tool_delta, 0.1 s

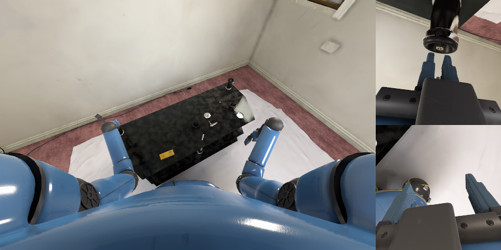R 425 750 324, 0 100 0, 100 0 0, 90. L -535 757 464, -46 71 53, -75 1 -66, 16. Base. Head 0 58. Camera 1318, 0 85 52, 100 0 0

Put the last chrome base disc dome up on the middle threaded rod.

R521457502500500500487 L505503486500506486500 B500500500 E500500
